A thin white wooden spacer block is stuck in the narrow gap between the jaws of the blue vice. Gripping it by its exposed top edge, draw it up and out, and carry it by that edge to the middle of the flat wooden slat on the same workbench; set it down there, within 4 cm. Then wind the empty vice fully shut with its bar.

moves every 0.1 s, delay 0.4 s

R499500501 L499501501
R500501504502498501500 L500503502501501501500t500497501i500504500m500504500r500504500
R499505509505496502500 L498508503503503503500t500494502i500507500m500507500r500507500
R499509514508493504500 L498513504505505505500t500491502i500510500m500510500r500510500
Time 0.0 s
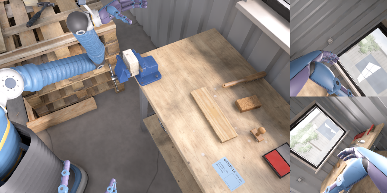C557 R463663292537494593593508464116t515473639i523611642m506611642r489611637e390774209 L493640437591485463462499408116t515527639i523389642m506389642r489388637e424759485

R500511518511490506500 L499517504507506507500t500490501i500510500m500510500r500510500
R501513520513489507500 L499520504508507508500t500494500i500511500m500511500r500511500
R500513520513489507500 L499521504508507509500t500495501i500505500m500505500r500505500
R500513519513489508500 L499520504508507509500t500497502i500504500m500504500r500504500e487504508
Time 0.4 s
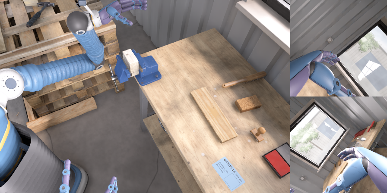C557 R463664294533490594594512468116t515473639i523611642m506611642r489612637e390776211 L493643436591489460459501409113t515522640i523395642m506395642r490394637e423761486

R500513518513489508500e493521521 L498519503508508509500t500495502i500501500m500501500e487503508
R499513519512490508500e489515508 L498520503508508509500t500487503i500507500m500503500e488503506
R499512518512490509500e489513506 L498520503508507508500t499500501i500501500m500501500e489503506
R499512518513490509500e490513508 L498519503508507508500t500501499
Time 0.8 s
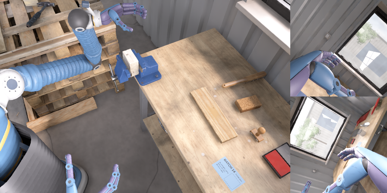C557 R463669302519475595596526487116t515473639i523611642m506611642r489612637e389785221 L493652437587505450450506414093t515513642i523406642m506405642r490405637e418764488

R500513518513490510500e489512504 L498520504508507509500i500497500
R500512518512491510500e490511506 L498519504508507509500
R499512517512491510500e491512507 L497519504508508509500t500499498
R498512518512491510500e491510503 L496520504508508509500
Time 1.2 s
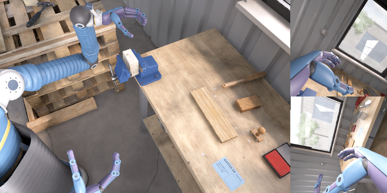C557 R463673310509459591592539508116t515473639i523611642m506611642r489612637e386791226 L492662437579522443440509421084t515508644i523410642m506408642r490406637e412766491

R498511518512491510500e491510505 L496519504508507508500
R498511517512491510500e492510508 L496518504509507508500
R498512518512491511500e492508504 L496519504509508509500
R498511517512491511500e493504498 L495519505508508509500
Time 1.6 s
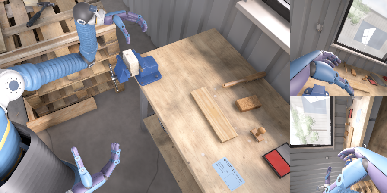C557 R463678317505443582583548529116t515473639i523611642m506611642r489612637e382796229 L491671438568539438430509429087t515510642i523408642m506408642r490406637e408767493

R498510517512492511500e493502495 L494518505508507508500
R498511517512492511500e493506503 L494519505508507508500
R497511517512492512500e494508508 L493518506508507509500
R497511518511492512500e495506504 L492517507508507509500
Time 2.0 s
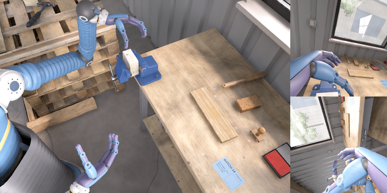C557 R462682324504430571569554548116t515473639i523611642m506611642r489612637e379800231 L490680440555555437422508438087t515510641i523408642m506408642r490406637e404766496

R497510518511492512500e496506506 L492516506508508508500e490487513
R497510516511492511500e496506508 L491517507508507507500e482486517
R496509515510493511500e497503502 L488518509506505506500e482492514
R497507513508494509500e498501501 L487515509504503504500e488501505
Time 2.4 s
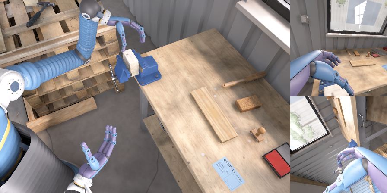C557 R462686330510419558553554566116t515473639i523611642m506611642r489612637e376802232 L486689442541568439415504448087t515510641i523408642m506408642r490406637e401766498

R497505510506495507500e498504506 L488512508e488504503
R498503506 L492508505e489500505
R498501503501499501500 L495504502e494496505
hold
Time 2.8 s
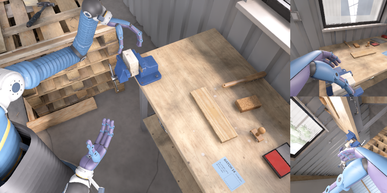C557 R462690336518413547536550579116t515473639i523611642m506611642r489612637e374804233 L482697446529577443410500456087t515510641i523408642m506408642r490406637e394764503

hold
R498499499
L499499500
hold
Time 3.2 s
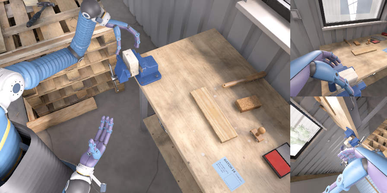C557 R462691338521412543531548582116t515473639i523611642m506611642r489612637e374805235 L479700448528578444410500456087t515510641i523408642m506408642r490406637e389766503

R498499501 L498498500
hold
hold
L498501499t500499500
L500509497t500495501i500504500m500504500r500504500
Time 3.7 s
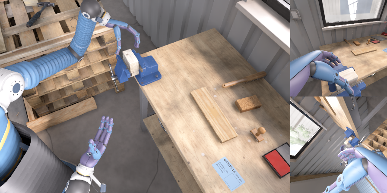C557 R462691338521412543531548582116t515473639i523611642m506611642r489612637e374805235 L479700448528578444410500456087t515510641i523408642m506408642r490406637e389766504

L502518495t500494501i500505500m500505500r500505500
L503523493499500500500t500495501i500505500m500505500r500505500
L502522493t500496501i500505500m500505500r500505500
L502517495t500496501i500505500m500505500r500505500
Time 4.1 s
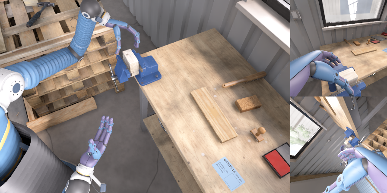C557 R462691338520412543531548582116t515473639i523611642m506611642r489612637e374805235 L479700448528578444410500456087t515510641i523408642m506408642r490406637e389766503

L501512497t500496501i500505500m500505500r500505500
L500506498t500496500i500505500m500505500r500505500
Lt500496500i500505500m500505500r500505500
Lt500496500i500505500m500505500r500505500
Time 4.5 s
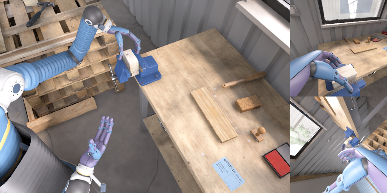C557 R462691338521412543531548582116t515473639i523611642m506611642r489612637e374805235 L481709445528577443410500456075t515503642i523413642m506413642r490412637e386773500

Lt500495501i500505500m500505500r500505500
Lt499501500i500505500m500505500r500505500
Lt500493501i500503499m500502499r500505500
Lt500477502i499511497m500505498r500503499
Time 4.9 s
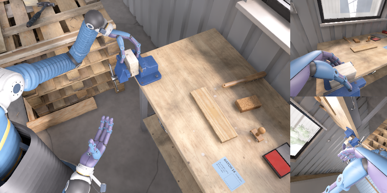C557 R462691338520412543531548582116t515473639i523611642m506611642r489612637e374805235 L482712444528577443410500456063t515498643i523420642m506420642r490419637e385775499

Lt501460501i498517495m500508497r500504499
Lt501458500i498521494m500511496r500506499
Lt500460499i498525493m500516496r500507498
Li498526493r500508498
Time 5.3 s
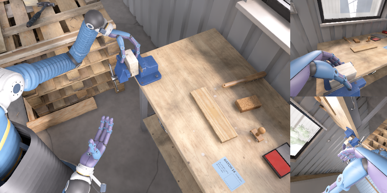C557 R462691338520412543531548582116t515473639i523611642m506611642r489612637e374805235 L482712444528577443410500456058t515497643i523424642m506424642r490424638e385775499

hold
hold
L499495500
L499487500
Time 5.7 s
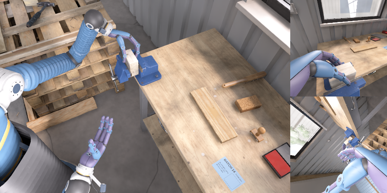C557 R462691338520412543531548582116t515473639i523611642m506611642r489612637e374805235 L481712444528577443410500456047t516486646i522425642m506424642r489424637e385775499

L499477501
L498470501
L497462500
L498458500
L498458500
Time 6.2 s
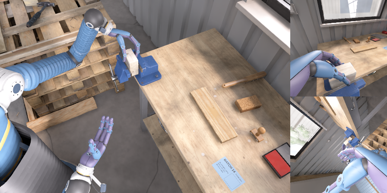C557 R462691338521412543531548582116t515473639i523611642m506611642r489612637e374805235 L482710444528577443410500456047t515486646i522425642m506424643r489424638e386773500

L498461500t500464498
L498466500
L498473500
L498485499
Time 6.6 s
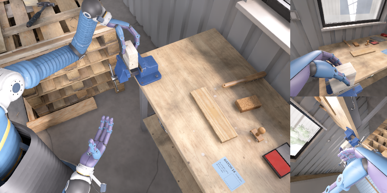C557 R462691338520412543531548582116t515473639i523611642m506611642r489612637e374805235 L482695445528577443410500456047t515486646i522425642m506424643r489424638e393760506

hold
L499499500
hold
R498499501500500501500 L499498499
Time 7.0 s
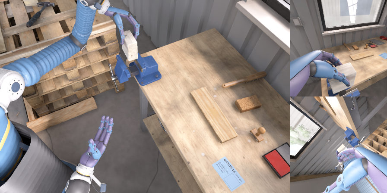C557 R462691338520412543531548582116t515473639i523611642m506611642r489612637e374805235 L481681445527578443410500456047t514486646i522425642m506424643r489424638e397746510

R497501504503498503500e500498497 L505495495
R496504508506496505500e500497495 L512491491
R496507512508494509500e498503504 L520488487
R495509515510493511500e497507510 L526487484t503464497i499524493
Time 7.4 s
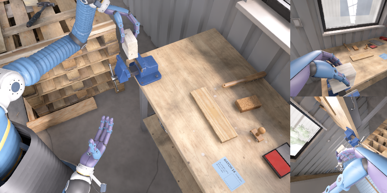C557 R462691338521412543531548582116t515473639i523611642m506611642r489612637e374805235 L482680445528577443410500456047t514486646i522425642m506424643r489424638e397745510

R494509517511492512500e498507510 L528487482
R494509517511492512500e497509514 L528487482
R494508516510492513500e493514522 L528488482
R494508516510492513500e492516527 L529489482
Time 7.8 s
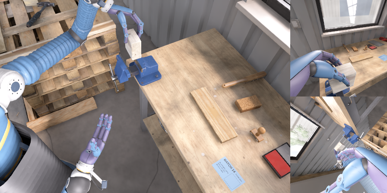C557 R462693341526411538522543587116t515473639i523611642m506611642r489612637e374804233 L487677442527578443410499456047t514486646i522426642m506424643r489424638e397737513

R493507517510493512500e492515526 L529491482
R494508517510493513500 L529493482
R494506517510492513500 L529494481e493413495
R493505517510492513500 L529496481e498418489
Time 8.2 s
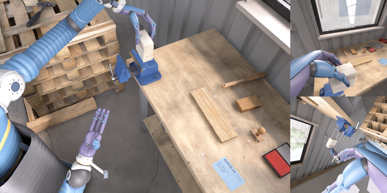C557 R461697347538412527504531595116t515473639i523611642m506611642r489612637e373806236 L501672434527578443410499456048t515488645i523425642m506424643r489423638e397717517

R492505518510493513500 L530499481e505425483
R492504518509493514500e516485490 L530501481e512433478
R493505517509493514500e519481486 L530505481
R495508516509493514500e512489496 L529507481
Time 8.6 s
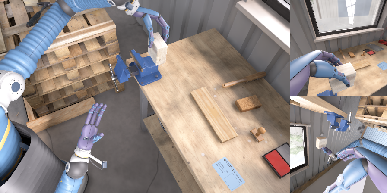C557 R460701354552417519489515598116t515473639i523611642m506611642r489612637e372809241 L514670426527578443410499456048t515488645i523425642m506424643r489423638e393689519

R495510517509493515500e505500507 L528511482t503464499
R493507517508493515500e502505513 L527512483
R493507517508494515500e501505514 L526514483
R494507517508494515500e502505514 L526516483
